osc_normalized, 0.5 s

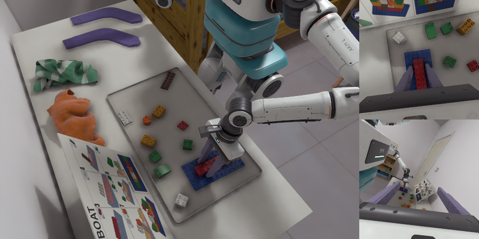R 347 -195 396, 21 97 -7, 91 -17 38, 128. L 416 391 30, 30 0 -95, -2 -100 0, 43. Base. Camera 668 667 814, -28 -50 -82, -88 48 0

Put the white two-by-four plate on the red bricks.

[0.000, 0.000, 0.000, 0.000, 0.000, 0.000, -1.00, 0.001, -0.005, 0.064, 0.000, 0.000, 0.000, 0.32, 0.000, 0.000, 0.000]
